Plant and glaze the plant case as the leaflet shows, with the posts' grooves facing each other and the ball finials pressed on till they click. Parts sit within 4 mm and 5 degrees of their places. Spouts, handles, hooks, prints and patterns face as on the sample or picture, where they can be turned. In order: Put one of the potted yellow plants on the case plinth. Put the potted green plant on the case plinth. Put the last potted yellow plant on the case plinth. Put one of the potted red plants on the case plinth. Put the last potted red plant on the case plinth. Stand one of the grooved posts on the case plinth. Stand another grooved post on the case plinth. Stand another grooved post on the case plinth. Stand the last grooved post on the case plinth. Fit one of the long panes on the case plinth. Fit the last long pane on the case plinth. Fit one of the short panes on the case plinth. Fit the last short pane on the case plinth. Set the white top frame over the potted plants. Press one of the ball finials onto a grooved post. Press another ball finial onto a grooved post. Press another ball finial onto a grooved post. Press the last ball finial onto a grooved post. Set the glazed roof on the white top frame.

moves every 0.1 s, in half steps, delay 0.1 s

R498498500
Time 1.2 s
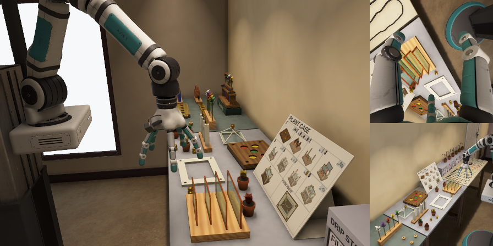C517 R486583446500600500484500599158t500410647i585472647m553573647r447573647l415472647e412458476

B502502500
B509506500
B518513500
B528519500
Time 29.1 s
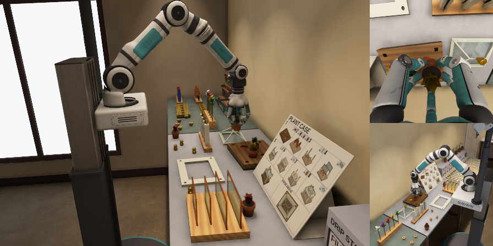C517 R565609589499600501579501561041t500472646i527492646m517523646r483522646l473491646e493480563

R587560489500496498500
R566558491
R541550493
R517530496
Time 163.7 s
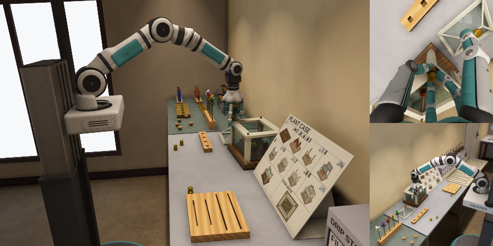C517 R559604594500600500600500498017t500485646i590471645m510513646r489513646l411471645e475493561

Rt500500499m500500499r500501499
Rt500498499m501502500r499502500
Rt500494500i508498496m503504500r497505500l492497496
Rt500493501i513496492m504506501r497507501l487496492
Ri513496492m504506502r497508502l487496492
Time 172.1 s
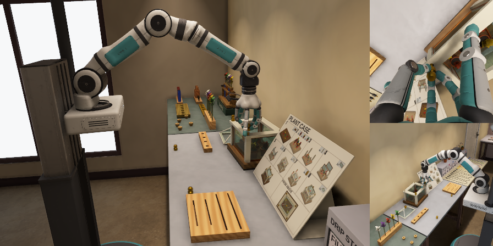C517 R566599542500600500600500498015t500486645i598468642m509513645r491513645l400468640e476487537

R496514499
R498506500
hold
hold
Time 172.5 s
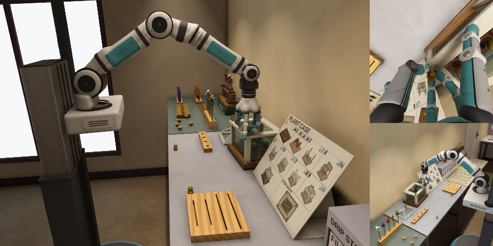C517 R566602542500600500600500498015t500486645i598468642m509513645r491513645l400468640e477488537

hold
R498510500t500530475m483476479r518475478
R498524500t500532472m482475477r519474476
R496530499m481475477
R494534499
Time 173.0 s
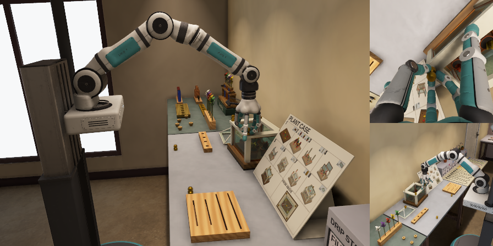C517 R566603543500600500600500498014t500487644i598468642m510512645r491513645l400468640e478489537

R496534499
hold
hold
R494522499
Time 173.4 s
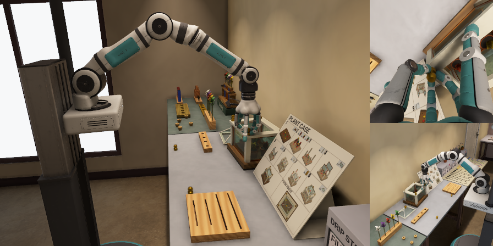C517 R566604543501600500600499498014t500487643i598468642m509512644r491513645l400468640e478490537

R494514499
R496508499
R496502499t500525482m485481485r515480484
R496500499t500509495i501500500m495493496r505492496
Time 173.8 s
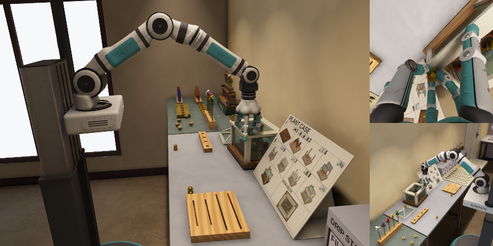C517 R566604543501600500600499498014t500486644i598468642m509512644r491513645l400468640e478490537

Rt500500499m500499500r500499500
Rt500500499m500500499r500501500
Rt500500499m500501499
Ri499500501r500501499
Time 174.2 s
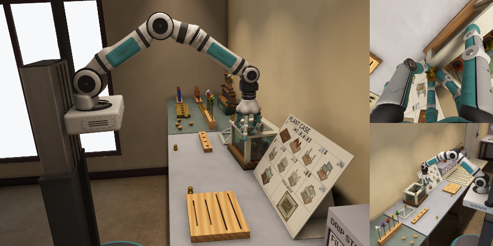C517 R566604543500600500600500498018t500484644i598468641m511513645r490514646l400468640e478489537

Rt500498500i500500501m501502500r499502499l499500499
Rm501502500
Ri501500500r499502500
Ri503499498l496499497
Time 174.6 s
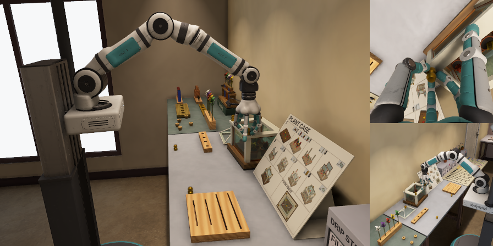C517 R566604543500600500600500498022t500482644i597469642m511515644r489516645l402469642e478490537

R498494500t500497501i507498495m501502501r498502501l492497494
R498472500t500496502i508497494m502503502l487495490
R499448498t500496502r498502501
R497440497500500498500i504498496l493497494
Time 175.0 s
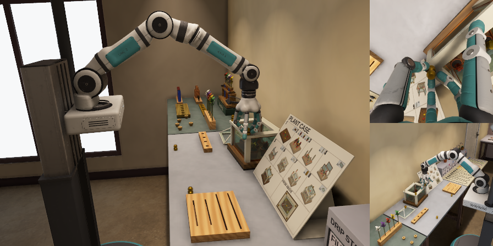C517 R566600543500600500600500498027t500479645i604466637m513517646r487518645l396466637e477488537

R497446497t500498501i504499496r499501501l496499496
R498468500i504499496l496499496
Rm500501500
Rl497499497
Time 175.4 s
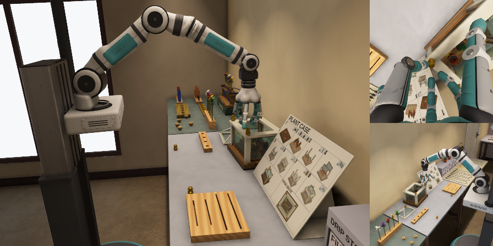C517 R566591543501600500600499498030t500477647i605466636m513518646r486519646l390464631e474484537

hold
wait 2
R497498497l499500500
hold
hold
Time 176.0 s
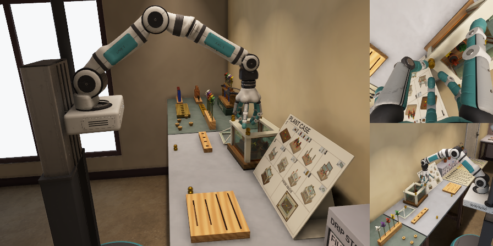C517 R566591543501600500600499498031t500477647i605466636m513519646r486519647l387463629e474484537

hold
Rt500497501i504499496m502503501r498503501l502500501
Rt500481505i498500501m512516505r489516505l508502506
Rt500458506i490503506m525535506r475535506l517505512
Rt500444500i484505508m534546500r467546500l522507514
Rt500456495i486505506m529540495r471540495l520507512
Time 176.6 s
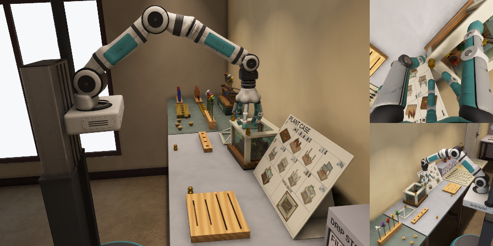C517 R566591543501600500600499498067t500458652i599468640m524533651r476533652l394466635e474484537

Rt500472494
Rt500488496
hold
Rr499501499
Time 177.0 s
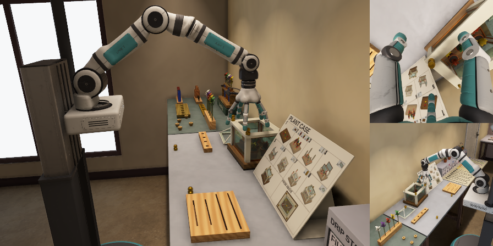C517 R566591543501600500600499498158t500413648i585472646m551571647r449571648l413472646e474484537

hold
R493498496t500508500i496501500m498497500r502497500l504501500
R488496491498498500500t500512500i493502500m496494500r504494500l507502500
R481494485498496500500t500512500i490503500m494492500r505492500l509503500
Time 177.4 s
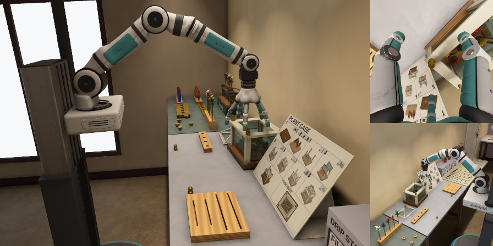C517 R565592542501600500600499498158t500412647i584473647m552572647r448572647l415473647e474483537

R474492480498496500500t500509500i490503500m494492500r506492500l510503500
R469492476496494499500t500506500i490503500m494492500r506492500l510503500
R463492473496492499500t500504500i490503500m494491500r506491500l510503500
R460494470496492501500t500504500i489503500m493491500r506491500l510503500
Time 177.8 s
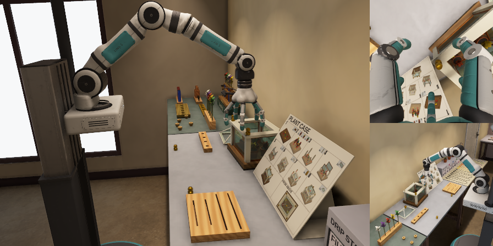C517 R561590539501600498600499501136t500426647i572477647m545562647r455562647l427476647e470479536

R460494468496494501500t500505500i489504500m493491500r507491500l511503500
R460494468496494501500t500506500i489504500m493491500r507491500l511503500
R458494468496492501500t500507500i489504500m494491500r507491500l511504500
R458496470496492501500t500508500i489504500m493491500r507491500l511504500
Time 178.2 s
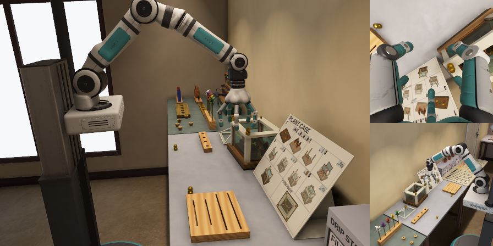C517 R552590532501600495600499507114t500432647i559481647m537551647r463551647l440480647e465474534

R458502470496492501500t500508500i489503500m493490500r507491500l511504500
R460510470496494499500t500509500i489503500m493490500r507490500l511504500
R461516473496494499500t500509500i488504500m493490500r507490500l511504500
R465520473496494501500t500509500i488504500m493490500r507490500l511504500
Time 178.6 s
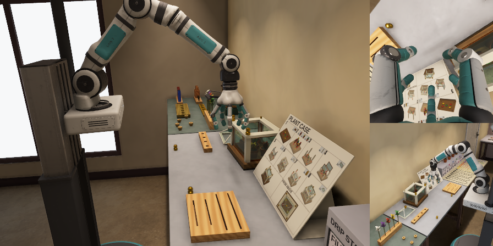C517 R544590526501600492599500512090t500441647i547485647m529540647r471541647l452485647e459469532

R465526473496494501500t500510500i488504500m493490500r507490500l511504500
R465528473496494501500t500511500i489504500m493490500r507490500l511503500
R465526475496494501500t500511500i489504500m493490500r507490500l512503500
R467526476496494501500t500511500i489504500m493490500r507490500l512504500
